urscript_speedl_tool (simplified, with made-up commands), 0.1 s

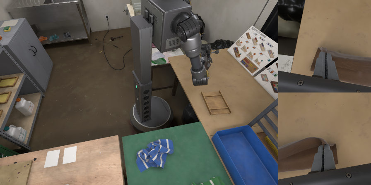R 596 914 1052, 43 90 6, 13 0 -99, 2. L 577 914 1286, 48 88 6, 12 0 -99, 3. Base. Camera 1864, -3 77 63, 100 4 0

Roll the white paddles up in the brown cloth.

right: speedl(in_tool([-0.099, -0.011, -0.035, -0.01, 0.02, 0.03]), a=5)
right: rq_move(255)
left: speedl(in_tool([-0.100, -0.008, -0.040, 0.00, -0.09, 0.00]), a=5)
left: rq_move(243)
set_base([0.000, 0.000, 0.00])
